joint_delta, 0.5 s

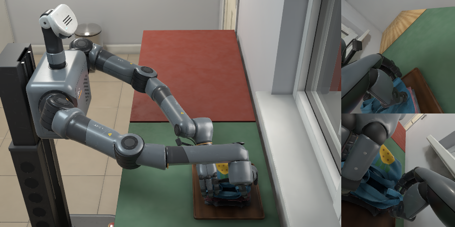R joints 68 45 -54 40 117 -69 -85, 734 -279 74, 22 6 -97, 19 98 10, 40, tips 17 19 123, 26 76 125, 6 75 125, -15 75 121. L joints 80 -2 -68 51 86 -43 -27, 592 -289 77, 14 -13 -98, -8 99 -15, 37, tips 17 -20 123, 26 -73 125, 6 -73 124, -15 -73 121. Torso joints 649. Base. Camera 508 -1435 1224, -3 81 -58, 100 2 -1

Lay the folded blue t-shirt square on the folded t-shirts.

R502517489511486489501505t500497500i500501500m500502500r500502500 L522472486446561547465509t500504500i500495500m500496500r500496500 B500500500
